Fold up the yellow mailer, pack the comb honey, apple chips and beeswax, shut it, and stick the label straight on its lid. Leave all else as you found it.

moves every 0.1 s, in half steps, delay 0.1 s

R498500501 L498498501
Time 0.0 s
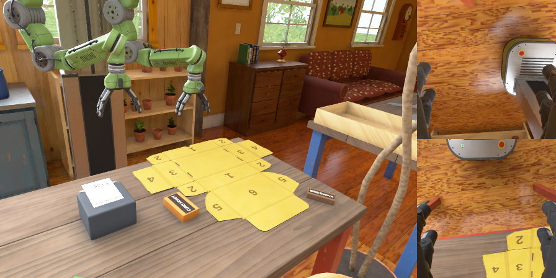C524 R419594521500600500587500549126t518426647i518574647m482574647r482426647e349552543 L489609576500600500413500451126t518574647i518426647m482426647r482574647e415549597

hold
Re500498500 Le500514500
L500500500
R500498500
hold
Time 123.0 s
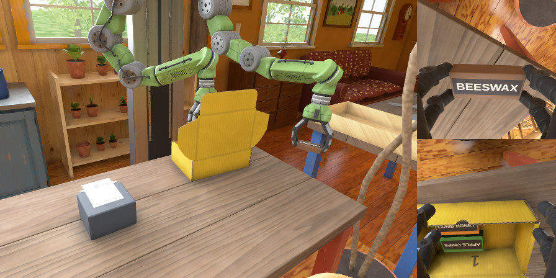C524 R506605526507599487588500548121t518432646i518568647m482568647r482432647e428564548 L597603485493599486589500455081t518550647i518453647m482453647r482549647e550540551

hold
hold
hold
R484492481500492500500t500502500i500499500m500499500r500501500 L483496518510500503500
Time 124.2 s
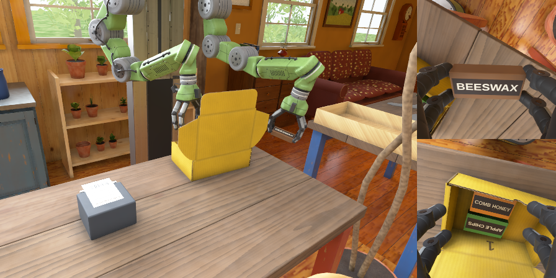C524 R488597502509599492565500576093t518446646i518555647m482554647r482447646e422559549 L577601506484598507586518453081t518550647i518453647m482453647r482549647e538543562

R443474425499468504500t500506500i500489500m500494500r500506500 L416496550482514504500
R444474423499468504500t500507500i500489500m500495500r500505500 L416498550482516504500
R446474424501468504500t500508500i500489500m500493500r500507500 L417500549482516504500
R446474424501468504500t500508500i500490500m500488500r500512500 L418500538485516502500
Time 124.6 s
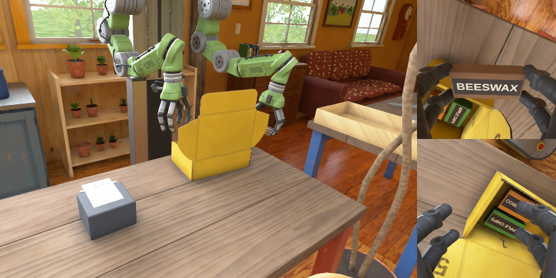C524 R474590484509600496541500591070t518454646i518540647m482543647r482457647e425551544 L556601519482598494580511440081t518550647i518453647m482453647r482549647e518551584

R447476426499470502500t500509500i500495500m500488500r500512500 L420502520487518501500
R454478438499474502500t500512500i500494500m500490500r500510500e512484462 L425504485492524498500
R465482453499480504500t500511500i500494500m500495500r500505500e510492463 L430508453497530495500e494504498
R480490472499488502500t500501500i500495499m500497499r500503499 L432510437498532493500
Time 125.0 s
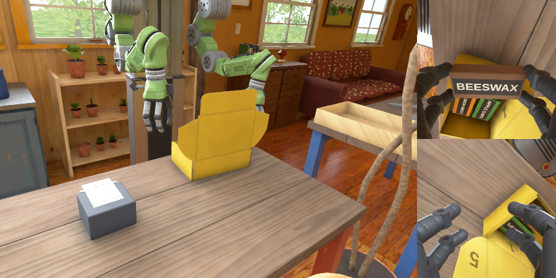C524 R464586469508600499521499598049t518467647i518531647m482530647r482470647e428547535 L540602519483598489569504428081t518550647i518453647m482453647r482549647e512554590

Rt500504499i500489498m500490498r500510498 L434510437500530494500
Rt500501500i500498500m500498500r500501500 L443506448500524494500
Rt500506499i500495499m500495499r500504499 L456502462497518495500
Rt500501501i500504501m500504501r500497501 L474500481497510497500
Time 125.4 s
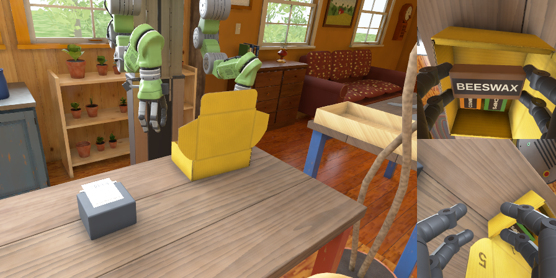C524 R462585466507600499517499599037t518471646i518524646m482524646r482476646e428547534 L528604507486599493554502416081t518550647i518453647m482453647r482549647e512554584

L491500496498504499500
Rr500497501
Ri500502500
Li500512499
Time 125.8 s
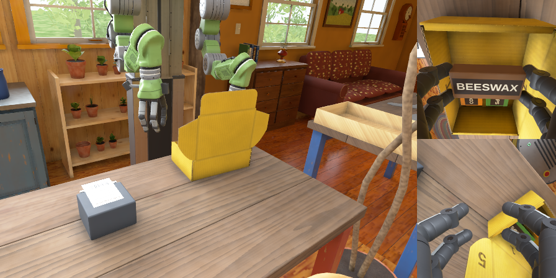C524 R462585467507600499517500598039t518472647i518527647m482527647r482473646e428547534 L525604504486599492550500413081t518550647i518453647m482453647r482549647e512554582

hold
R499498502 L501498502
R501498502 L502500501
L502500501
hold
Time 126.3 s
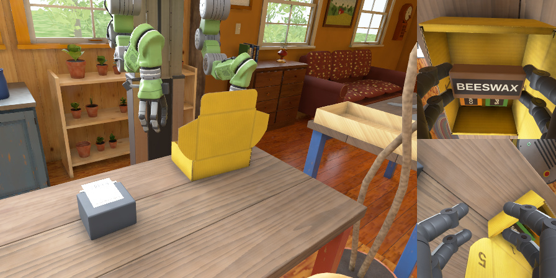C524 R463585467507600499517500598040t518472647i518528647m482528647r482472647e428547534 L525605504486599492550500413081t518550647i518453646m482453647r482549647e512554582

hold
hold
R503494495501486498500t500501500 L499518504
R509488490501470496500t500502500i500499500m500499500r500501500 L501538504
R512482485502458494500 L501556502
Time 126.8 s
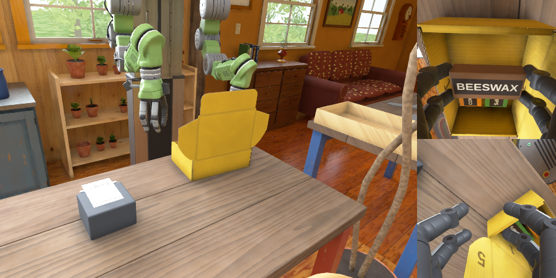C524 R463585466508600500513499599040t518472647i518528647m482528647r482472647e428546534 L525606504486599492550500414081t518550647i518453646m482453647r482549647e512555583

R516480479504448493500 L502568501
R516478477504444493500i500499500m500499500r500501500 L499574502
R516478477503446490500t500501500 L499570502
R524478473502454492500i500498500m500498500r500501500 L499550504
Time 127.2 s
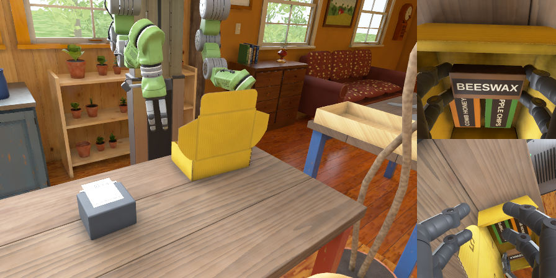C524 R466581462511599506476497597038t518474647i518527647m482527647r482473647e431540527 L526621504486599492550501413081t518550647i518453646m482453647r482549647e512560583

R531480467502462494500t500502500i500498500m500498500r500502500 L499528504t500496501i500509500m500510500r500488500
R538484465501478496500t500505499i500495499m500495499r500505499 L499512502t500499500i500503500m500503500r500496500
R540488465t500501500i500499500m500499500r500501500 L499500502t500501500i500499500m500499500r500501500
R525492477 L500476500t500501500i500499500m500499500r500501500
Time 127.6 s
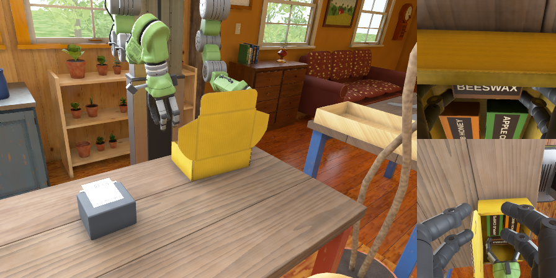C524 R474577454513598512450496586031t518477647i518524646m482524646r482476646e437533514 L525629505486599492550500413082t518550647i518452646m482452647r482550647e512562583

R508496494498500499500t500498500 L499454502t500502500i500498500m500498500r500501500e501498498
L499434504t500502500i500498500m500498500r500502500
L499422504t500505500i500493500m500494500r500505500
L499416502m500494500
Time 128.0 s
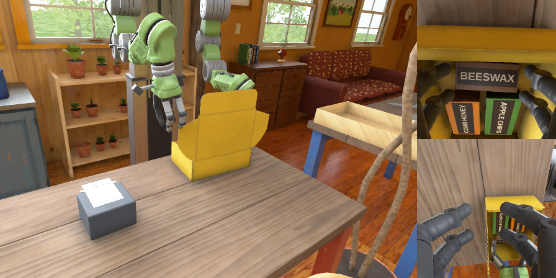C524 R477576452513598512450497586033t518476647i518524647m482524646r482476646e438533513 L526618504487599492550499414087t518553647i518450646m482450647r482552647e512560584

L501420502t500500499i500498500m500498500r500501500
L509446506502494501500
L518472511502486499500t500494500i500503500m500502500r500497500
L524480519504478499500t500495500i500505500m500504500r500495500
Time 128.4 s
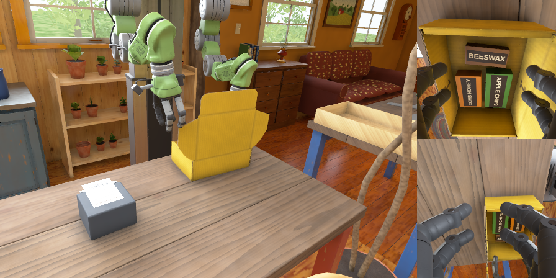C524 R476576452513598511450497586033t518475647i518524647m482524646r482476646e438533513 L526604505487599491552500414092t518554646i518446646m482446647r482554647e512556583

L529476522502474499500t500497500i500503500m500502500r500497500
L533476525503472497500t500495500i500508500m500507500r500493500
L533476525503472497500t500499500i500504500m500504500r500496500
L533476525502472499500t500494500i500505500m500508500r500495500
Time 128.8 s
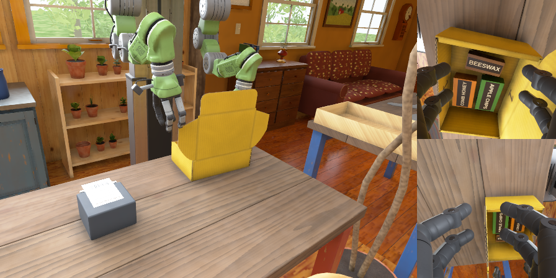C524 R477576452514598511450497586033t518475647i518524647m482524646r482476646e438533513 L533599509490599491567500426082t518549646i518451646m482450647r482550647e512553585

L533476523504474499500t500492500i500507500m500506500r500493500
L533476523505474497500t500491500i500505500m500510500r500489500
L534474521503476497500t500493500i500507500m500506500r500493500
L536472514500496500500i500505500m500505500r500495500
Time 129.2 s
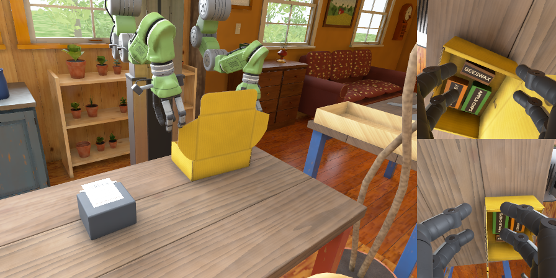C524 R477576452513598511450497586033t518475647i518524647m482524646r482476646e438533513 L540594514493599492581501441066t518540647i518458646m482458647r482541647e513550587

L538472506499518502500t500495500i500505500m500505500r500495500
L541472500499528504500t500495500i500505500m500505500r500495500
L542470499497528503500t500495500i500505500m500505500r500495500
L542470499497528503500t500495500i500505500m500505500r500495500
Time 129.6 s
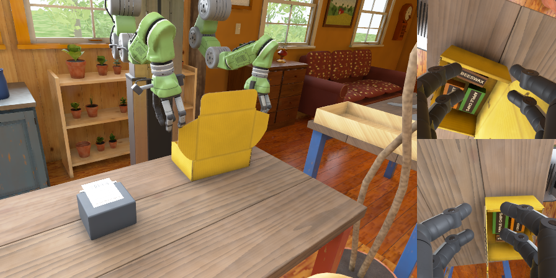C524 R477576452514598511450497586033t518475647i518524647m482524646r482476646e438533513 L550587515490599492575502433053t518533647i518465646m482466647r482534647e517546583

L539472500499528504500t500495500i500505500m500505500r500495500
L539470500497528503500t500496500i500505500m500505500r500495500
L539470500497526503500t500496500i500505500m500506500r500495500
L536474491498522501500i500505500m500504500
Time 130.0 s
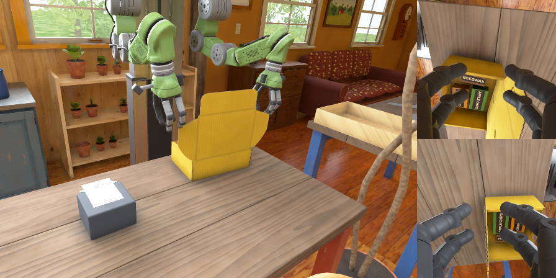C524 R477576452513598511450497586033t518475647i518524647m482524646r482476646e438533513 L559581515485599493559503419041t518528647i518470647m482471647r482529647e524540577

L528478480499516502500t500496499i500505499m500506499r500495499
L521484468499508502500t500499500i500502500m500501500r500498500
L515488458t500498499i500503499m500504499r500497499
L509492459t500495499i500508498m500508498r500492498
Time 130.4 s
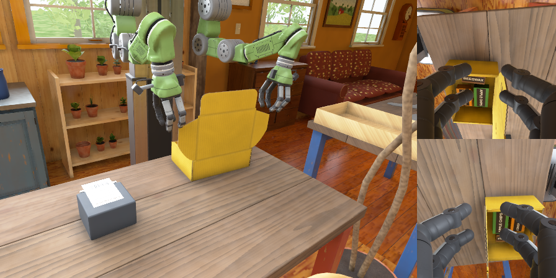C524 R477576452513598511450497586033t518475647i518524647m482524646r482476646e438533513 L565577511483598494550504414034t518524646i518475646m482476646r482525646e529537572

L506492469499500498500t500500501i500501500m500499500r500500501
L502494486t500502501i500498501m500497501r500502501
hold
hold
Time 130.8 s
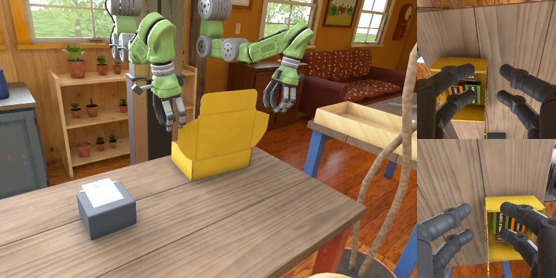C524 R477576451513598511450497586033t518475647i518524647m482524646r482476646e438533513 L566576503483598494550503413030t518523647i518477646m482477646r482523646e532535567

L499498502
hold
R501500502t500503500i500498500m500498500r500502500 L496500499t500497500i500502500m500502500r500498500
R515506512t500503499i500496499m500496499r500504499 L481506493t500497499i500504499m500505499r500496499
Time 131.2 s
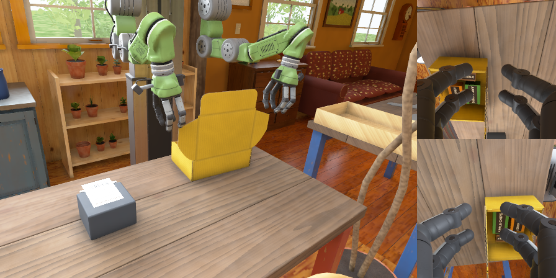C524 R477576452513598511450497586033t518475647i518524647m482524646r482476646e438533513 L566576504484598494550503414033t518525647i518476646m482476647r482524647e531536567

R529510522t500507498i500490497m500490497r500510497 L467510485t500493498i500510497m500510497r500490497
R537514526t500503500i500497500m500497500r500503500 L459514481t500497500i500503500m500503500r500497500
R538516527t500502500i500497500m500497500r500502500 L456518480t500499500i500501500m500502500r500498500
R533516523t500499501i500502502m500502502r500498502 L463516482t500495499i500506499m500507498r500493498
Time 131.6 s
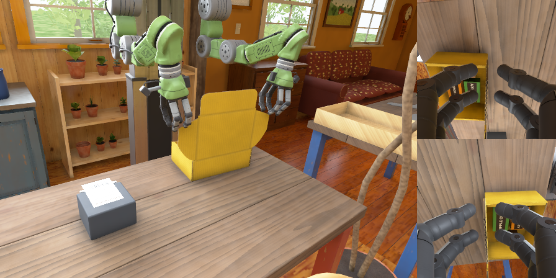C524 R482578455513598511450497586021t518481645i518518645m482517645r482482645e439536515 L560578500484598494550503413021t518519645i518482645m482483645r482517645e529537566

R525514517t500503501i500497501m500497501r500502501 L473512487t500497501i500502501m500503501r500497501
R516508510r500503501 L484506492i500502501m500502501
R507502506t500504500i500495500m500495500r500504500 L492504498t500498501i500501502m500501502r500499502
Rt500505500i500495500m500495500r500505500 Lt500496501i500503501m500504501r500496501
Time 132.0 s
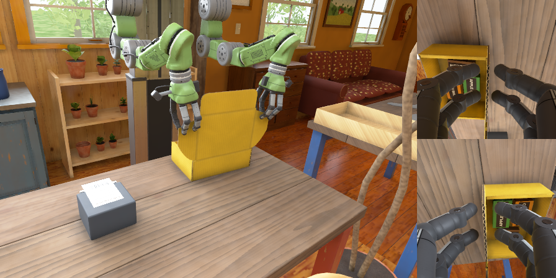C524 R488582459513598511450497586018t518483647i518517647m482517647r482482647e441539516 L554581497484598494550503414016t518516646i518484646m482485646r482515646e527540565

Rt500505500i500495500m500495500r500505500 Lt500495500i500504500m500505500r500495500
Rt500505500i500495500m500495500r500505500 Lt500495500i500505500m500506500r500495500
Rt500505500i500495500m500495500r500505500 Lt500494500i500505500m500506500r500494500
Rt500505500i500495500m500495500r500505500 Lt500495500i500505500m500505500r500495500
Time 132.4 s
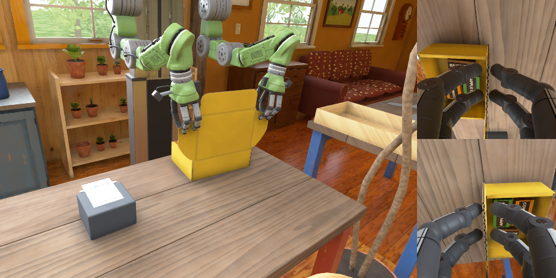C524 R488582459513598511450497586007t518489647i518511647m482511647r482488647e441539516 L554582497484598494550503414007t518511647i518488647m482490647r482511647e527540565

Rt500505500i500495500m500495500r500505500 Lt500495500i500505500m500502500r500495500
Rt500500499i500499500m500499500r500505500 Lt500500499i500506500m500501499r500499499
Rt500504498i500493497m500493497r500506497 Lt500494497i500508497m500510496r500491496
Rt500510495i500486493m500486493r500512493 Lt500489494i500515492m500518491r500484491
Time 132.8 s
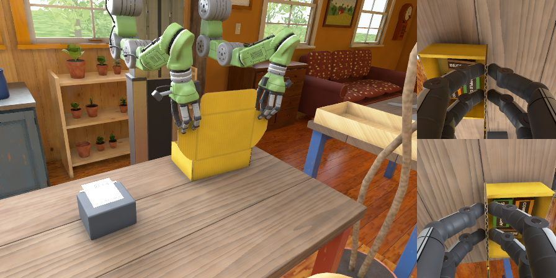C524 R488582459513598511450497586001t518491647i518508647m482508647r482492647e441539516 L554582497484598494550503414000t518508647i518492648m482492647r482508647e527540565

Rt500515493i500479489m500480489r500519489 Lt500484492i500518489m500522488r500478488
L498498501t500485493m500521489r500479489
R499498504498502499500r500518491 L498498501500498500500
R497498505498512499500 L497496505500488500500
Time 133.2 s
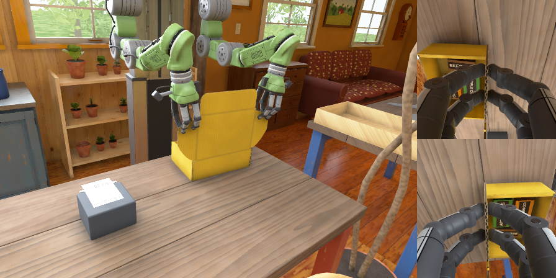C524 R488582459513598511450497587000t518493646i518507646m482507646r482493646e441539516 L554582497484598494550503414000t518506646i518493646m482493647r482507646e527540565

R496496509500524500500 L493496511500476500500r500480490
R494498515500538500500 L490498514501462498500
R493498519500550500500 L486498515501450498500
R494498523499558502500 L484498514501442498500
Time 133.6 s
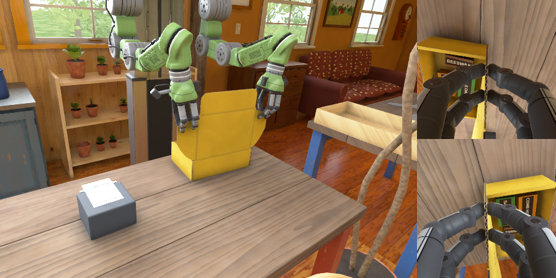C524 R488582460515599508466498594000t518493646i518506646m482507646r482493646e440542519 L553582498485599491564503424000t518506646i518493646m482493647r482506646e525540568

R496498524499562502500 L482496514501438498500
R500498523500564500500 L480498511501436498500
R502498523499564502500 L479498509501436498500
R507498522499564502500 L478498507502436501500
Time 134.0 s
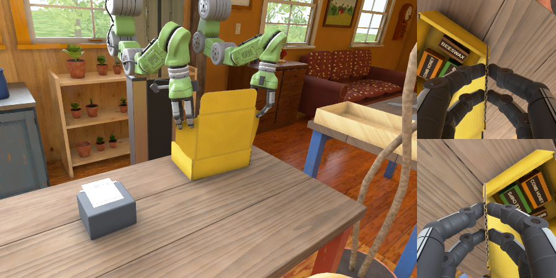C524 R487581464516599500511498599000t518493646i518506646m482507646r482493646e438548525 L550582501492599486592502460000t518507647i518493646m482493647r482506646e520541575

R509498521500564500500 L476498504502436501500
R509500521500564500500 L477500502501438498500
R511500520499560502500 L477498500501440498500
R511498520498558499500e503500513 L478498498499442498500
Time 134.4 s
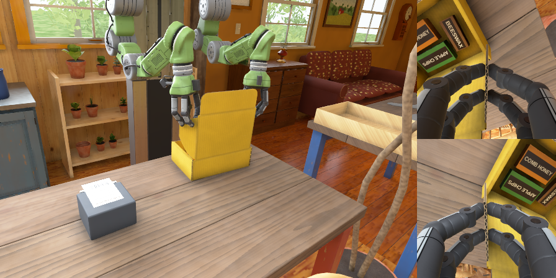C524 R489582469513599492556499583000t518493646i518506646m482507646r482493646e438552529 L546582501500599485600501507000t518506646i518493646m482493647r482506646e516541579

R509498519496554499500 L480500499497446497500
R508500519495548497500 L479500503494450498500
R505504520491542494500 L480502507492458498500
R500506523488530491500 L480506513487470495500
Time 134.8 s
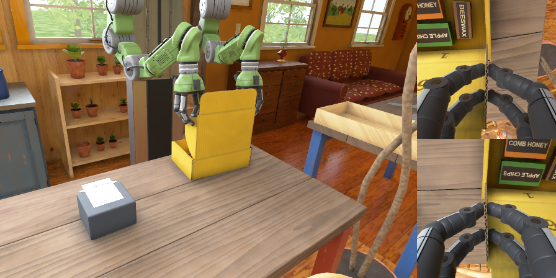C524 R491582472509598484586500550000t518493646i518506646m482507646r482493646e437556533 L541582501509598484586500550000t518506646i518493646m482493647r482506647e512541583

R490510529483518487500 L480510522480482489500
R480516538472510482500 L475516533471492484500
R474526545462504478500 L472526544462498480500
R471536548457500476500 L470536550457500476500
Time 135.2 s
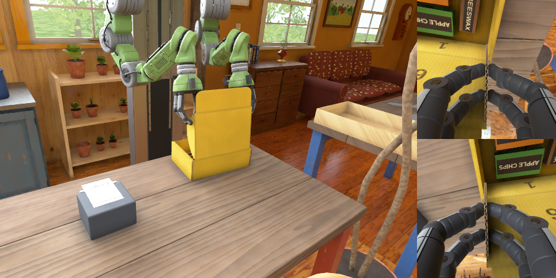C524 R490584477515594469592498539000t518493646i518506646m482507646r482493646e430563542 L537584505519594472580502560000t518506646i518493646m482493647r482507647e508546595

R471544548451500473500 L472544551454500471500
R474552543450500470500 L476552545452500471500
R476556537452500471500 L479556540452500471500
R479556532453500473500 L483556533454500471500
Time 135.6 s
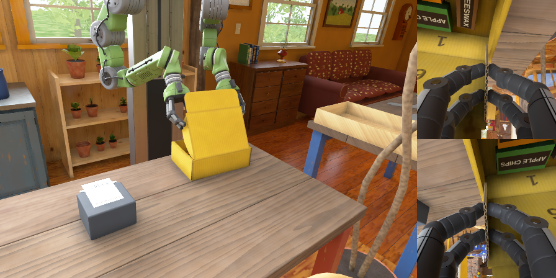C524 R484592487531573439591494540000t518493646i518506646m482507646r482494646e401570561 L532592515536573443580507559000t518506646i518493646m482493647r482506646e506553627

R485556525457498474500i500481490r500515492 L485554527457500474500
R491550518464496480500 L489548518466502479500
R493540513473496487500 L493538511475504483500
R496522507484498492500e488496484 L495522505486502490500e526554511
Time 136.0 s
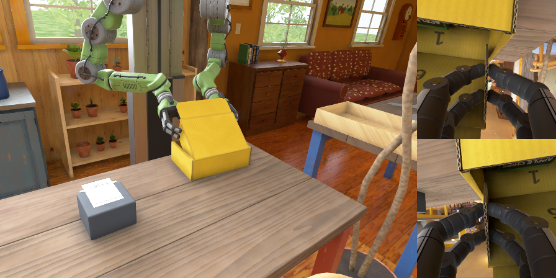C524 R481602492543545421590491543000t518493646i518506646m482508646r482494646e380566559 L529602520547545424582509556000t518506646i518493646m482493647r482506646e518556640

hold
R500502500498500499500 L501500498498500499500
hold
L500500500
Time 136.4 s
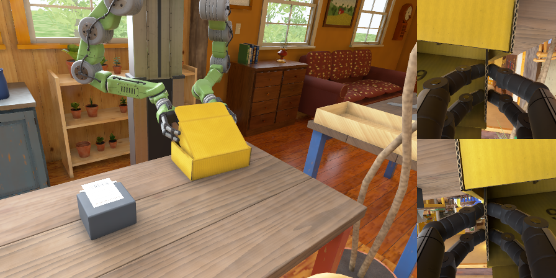C524 R480604493545538419589491545000t518493646i518506646m482507646r482494646e378565557 L529605521548537421583509555000t518506646i518493646m482493647r482506647e521563642

R500500500t500510495i500486493m500485493r500513494
R499500502499500502500t500503498i500495498m500495498r500504498
R497500503497498503500t500499500i500501500m500501500r500499500
R495500503497496505500t500499500r500499500
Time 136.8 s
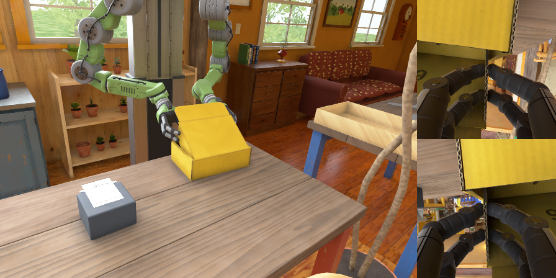C524 R480604493545538419589492545000t518492646i518507646m482507646r482492646e378565556 L529605521548537421583509555000t518506646i518493646m482493647r482506647e521563642

R496500501496494507500t500501500
R495498503496494507500t500500499i500501500m500501500
R494494507t500499499i500503500m500502500r500499499
R492488516498498501500t500493499i500509500m500508500r500492499
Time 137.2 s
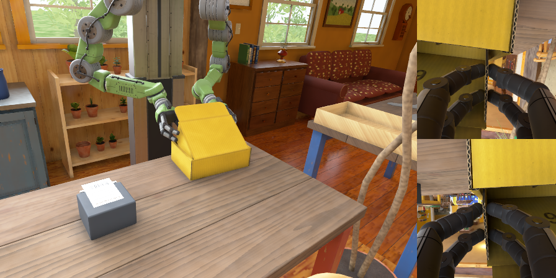C524 R479604494546538420587498549003t518489647i518508646m482510647r482491647e376564556 L529605521548537421583509555000t518506646i518493646m482493647r482506647e521563642

R486482523t500497500i500504500m500503500r500496500
R482478528t500494500i500507500m500507500r500492500
R476478527t500497500i500504500m500504500r500496500
R454488500t500493500i500509500m500508500r500492500
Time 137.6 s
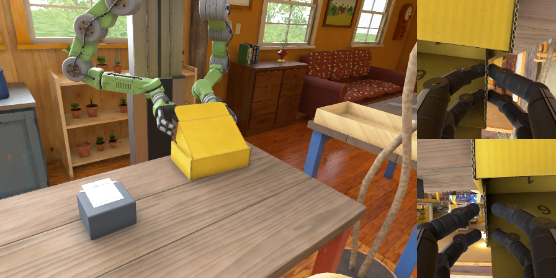C524 R476600499547537420587498550015t518484646i518515646m482515646r482484646e372562550 L528605521548537421583509555000t518506646i518493646m482493647r482506647e521562642

R429496471503504503500t500498500i500504500m500503500r500497500
R427500456519518515500t500495500i500506500m500506500r500494500e490480642
R445496450534530528500i500503500m500503500r500497500e556514641
R477476438539534531500t500496500i500504500m500504500r500496500e620552587
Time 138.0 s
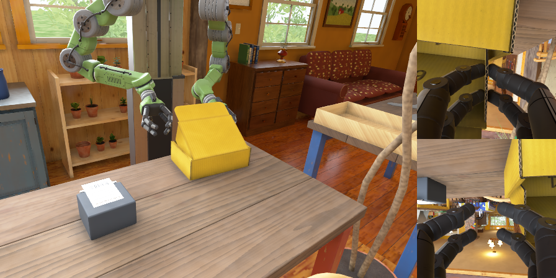C524 R461600493535548420591501541027t518478646i518522646m482521647r482478646e366555563 L528605521548537421583509555000t518506646i518493646m482493647r482506647e521563642

R504462429542530530500
R528448447545524526500t500498500i500502500m500503500r500498500
R546434481546518520500m500502500
R560428508545510516500t500498500i500502500m500502500r500498500
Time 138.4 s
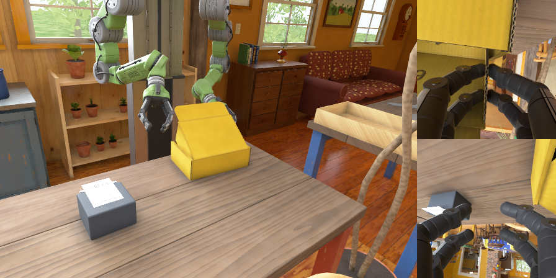C524 R462591482508576435597510524034t518475646i518525647m482525647r482475646e395568569 L528605521548537421583509555000t518506646i518493646m482493647r482506647e521562642

R573428536544496512500
R581432563544484507500t500498500i500502500m500502500r500498500
R577448584539476502500
R569468601533472498500i500502500
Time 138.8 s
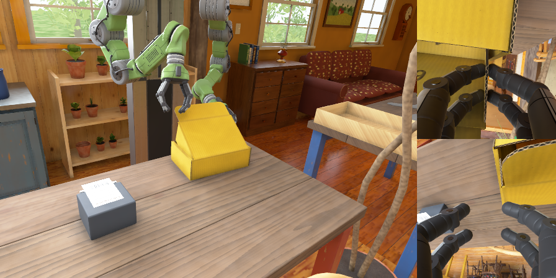C524 R478577492504593462594509533038t518473646i518526647m482527647r482473646e419562551 L529605521548537421583509555000t518506646i518493646m482493647r482506647e521562642

R553492613530474497500i500501500r500499500e488444505 Le498502499
R536512607523480498500
R515530570513488499500
R500538533
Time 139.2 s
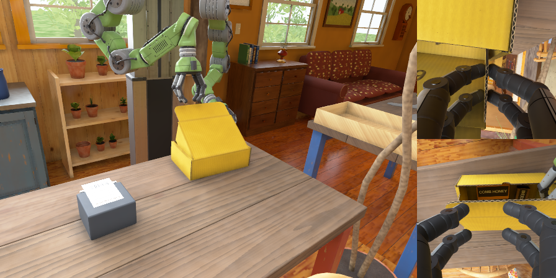C524 R488577515510598482587500550039t518473646i518528647m482527647r482472646e419553550 L529605521548537421583509555000t518506646i518493646m482493647r482506647e521563642

R495532513
R496522507 Lt500491496i500511495m500515493r500487494
R497512503 L499500502501502498500t500498499i500503499m500504499r500497499
R497506503 L501500504503504497500t500501500i500499500m500499500r500501500
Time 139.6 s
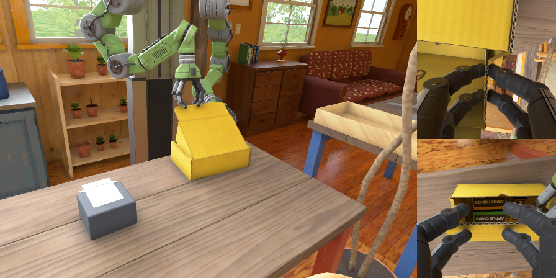C524 R487582517510598482586500550039t518473646i518528647m482527647r482472646e417557551 L529605521548537421583509554000t518507647i518493646m482492647r482506647e521563642

L501500504504504493500t500501500i500499500m500499500r500501500
L501498504504506491500t500499499i500500499m500501499r500499499
Rm500501500 L498496506t500499499i500500499m500500499r500500499
L496492509503502497500t500502499i500497500m500497499r500503499
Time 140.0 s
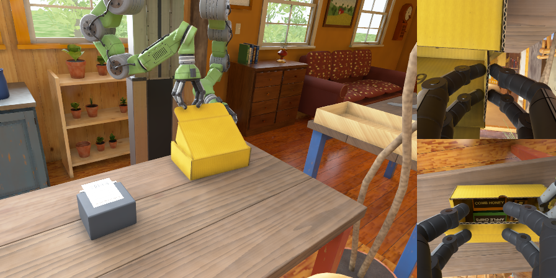C524 R487583517510598482587500550039t518473646i518528647m482527647r482472646e416557551 L529605522547537420586503551001t518509647i518492646m482490647r482508647e520562643

L489486518t500509499i500491500m500491499r500511499
R499502502 L485480525t500504500i500496501m500496500r500505500
R499508504 L482478530t500507500i500492500m500494500r500508500e563492498
R497512505 L491480533
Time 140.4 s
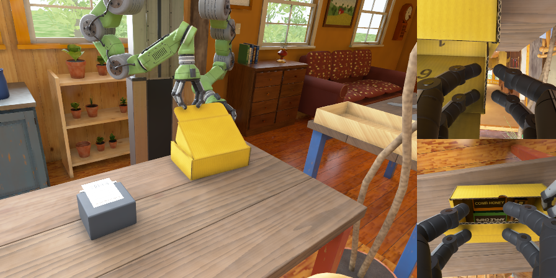C524 R487583517510598482587500550039t518473646i518528647m482527646r482472646e416557551 L527601526547538420586501551013t518515646i518486646m482485647r482514646e526559644

R494516509 L523488537t500507500i500491500m500493500r500508500
R491522512r500500501 L551494540t500501500i500498500m500498500r500502500
R490530516 L565494544512484503500t500505500i500495500m500494500r500506500
R487540517501500502500 L572486542530466510500t500502501i500499501m500498500r500502501
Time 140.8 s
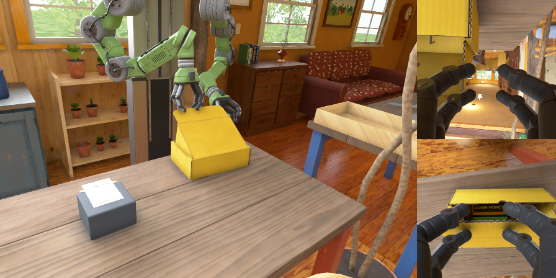C524 R486587519511598482586500550039t518473646i518528647m482529646r482472647e414560551 L534600535548540422585500553025t518520646i518479646m482479647r482520646e527554653

R485550517505500503500 L571484504541464517500t500507501i500493501m500492500r500507501
R488554515507500504500e480514505 L570488454542472519500t500506500i500494500m500494500r500506500
R491560512507500504500 L562490415540484523500t500504500i500496500m500496500r500504500
R494566509507500504500 L547492392532494529500t500507500i500493500m500494500r500507500
